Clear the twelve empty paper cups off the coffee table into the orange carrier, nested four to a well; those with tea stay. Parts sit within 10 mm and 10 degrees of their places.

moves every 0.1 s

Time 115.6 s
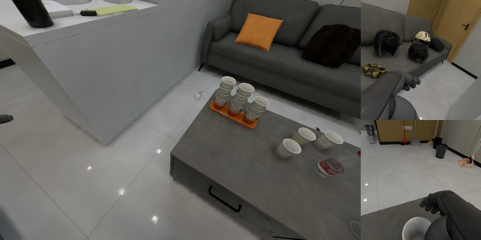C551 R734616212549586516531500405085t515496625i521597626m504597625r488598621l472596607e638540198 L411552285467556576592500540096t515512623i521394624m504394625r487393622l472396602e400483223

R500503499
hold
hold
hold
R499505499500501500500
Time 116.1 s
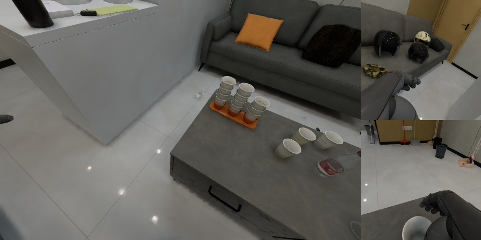C551 R734616212549586516531500405085t515496625i521597626m504597625r488598621l472596607e639540199 L411552285467556576592500540096t515512623i521394624m504394625r487393622l472396602e401483223

R499512499
R499519500
R499521500t500502500i500498500m500497500r500497500l500497501
R499519499t500508500i500492500m500491500r500491500l500492503
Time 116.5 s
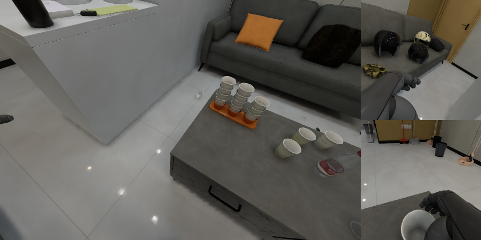C551 R734625212549586516530500405082t515498625i521595626m504595625r488596621l473593608e639544203 L411552285467556576592500540096t515512623i521394624m504394625r487393622l472396602e401483223

R499514499t500511500i500489500m500488500r500487500l500492502
R499507499t500510500i500489500m500489500r500489500l500496500
Rt500503500i500496500m500495500r500495500l499499499
Rt500503500i500497500m500497500r500498500l499502499
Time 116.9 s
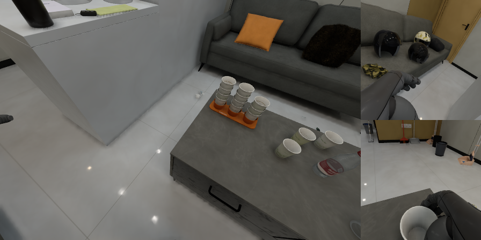C551 R734628212549586515530500405062t515507625i521585626m504584625r488584621l473583611e640546205 L411552285467556576592500540096t515512623i521394624m504394625r487393622l472396602e400483223

Rt500501500i500499500m500499500r500496500l499499498
Rt500502500l499499498
Rt500502500i500498500r500496500l499498498
R499499500m500499500
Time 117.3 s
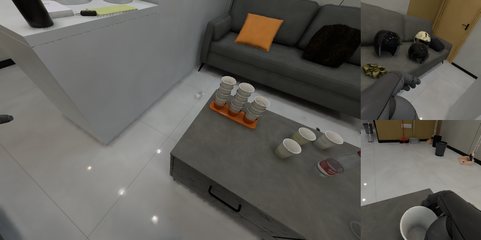C551 R734628212549586515530500405061t515507625i521584626m504584625r488580621l472581609e640546205 L411552285467556576592500540096t515512623i521394624m504394625r487393622l472396602e401483223

Rl500499500
Rt500502500r500499500
hold
R499497499t500503500m500498500
R499489499
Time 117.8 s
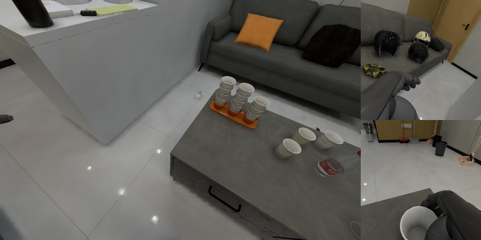C551 R734628212549586515530500405060t515508625i521584626m504583625r488579621l472580609e640546205 L411552285467556576592500540096t515512623i521394624m504394625r487393622l472396602e401483223

R499480500
R497468502
R494459506
R489451513500498500500
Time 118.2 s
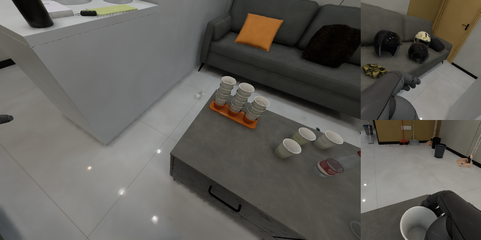C551 R732614214549586515530500405060t515508625i521583626m504583625r488578621l472580609e639540199 L411552285467556576592500540096t515512623i521394624m504394625r487393622l472396602e400483223

R485449520500497500500
R480452527500495500500e492478482
R475456532501494500500
R472462536501493500500t499503500i500498500r500499500l500499500
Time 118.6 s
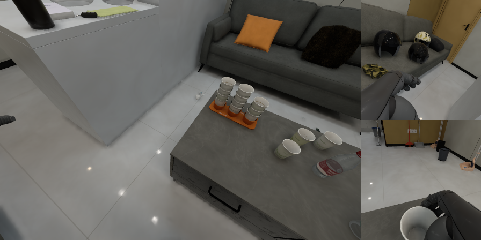C551 R724596226548586519537500407059t515508625i521583626m504583625r488578621l472580609e635530193 L411552286467556576591500540096t515512623i521394624m504394625r487393622l472396602e401483224

R470467539500493500500
R468472542500492500500
R467476542500491500500
R467479543501489500500
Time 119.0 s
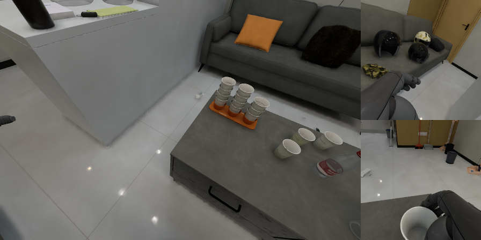C551 R713586241546586523545499411059t514509625i521583626m504583625r488578621l472579609e634525191 L411552286467556576591500540096t515512623i521394624m504394625r487393622l472396602e401483223

R466481544501489500500
R466483545501488500500
R465485546500488500500
R465487546500487500500e505505513
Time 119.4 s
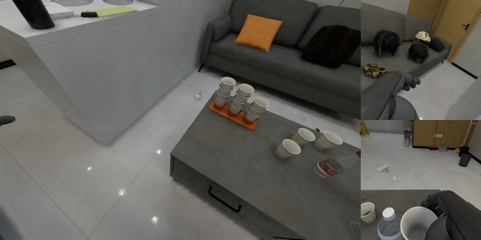C551 R697579262541586531561499421059t514509625i521583626m504583625r488578621l472579609e634523194 L411552286467556576592500540096t515512623i521394624m504394625r487393622l472396602e401483223

R465489545500487500500e506508514
R466490545501487500500
R466490545501487500500t501503500i500498500m500498500r500499500
R466492546500486500500
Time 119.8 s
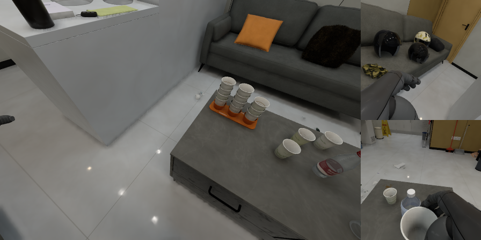C551 R684575279536586537573500432058t515509625i521583626m504582625r488577621l472579609e637526201 L411552286467556576592500540096t515512623i521394624m504394625r487393622l472396602e401483223

R465493546500485500500
R465494546500485500500
R465494546501486500500
R465494546501486500500
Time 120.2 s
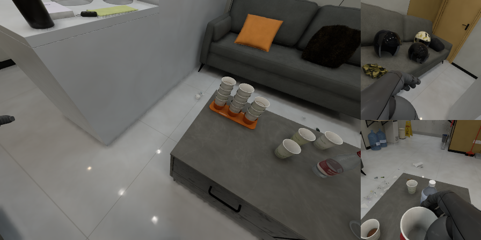C551 R668573301526586544587500450058t515509625i521582626m504582626r488577621l472579609e639531212 L411552286467556576592500540096t515512623i521394624m504394625r487393622l472396602e401483223

R465495545500486500500
R465495545500486500500t500503500i500498500m500498500r500499500l500499500
R466496546501487500500
R466496546501487500500
